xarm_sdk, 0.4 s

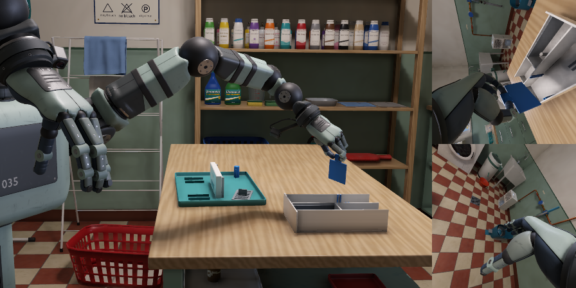R 510 -223 283, 0 0 -100, 100 0 0, 81, tips 13 -10 103, 18 89 104, 3 90 105, -11 90 102. L 532 606 152, 32 49 -81, -83 56 0, 12, tips 14 -22 91, 15 -56 91, 5 -38 54, -9 -33 50. Base. Camera 937 -590 419, -53 83 -19, 84 54 1
right.set_servo_cartesian([510.1, -222.6, 282.8, -179.9, 0.0, 90.0])
right.set_gripper_position(850)
right.move_thumb(12.5, -10.4, 103.3)
right.move_index(17.7, 89.0, 104.3)
right.move_middle(3.3, 89.6, 105.3)
right.move_ring(-10.5, 89.9, 102.2)
left.set_servo_cartesian([531.7, 606.4, 151.7, 179.8, 35.7, -123.9])
left.set_gripper_position(130)
left.move_thumb(14.1, -21.7, 90.7)
left.move_index(14.9, -55.8, 91.5)
left.move_middle(5.4, -37.5, 54.3)
left.move_ring(-8.8, -33.4, 49.9)
base.move(0.0, 0.0, 0.0)

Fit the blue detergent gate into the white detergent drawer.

right.set_servo_cartesian([510.3, -221.9, 282.8, -179.9, 0.0, 90.0])
left.set_servo_cartesian([547.4, 603.1, 135.2, 180.0, 35.2, -142.9])
left.set_gripper_position(0)
left.move_thumb(14.9, -24.5, 89.3)
left.move_index(15.4, -51.7, 90.0)
left.move_middle(5.5, -37.5, 54.2)
left.move_ring(-9.0, -34.2, 49.4)
base.move(0.0, 0.1, 0.0)
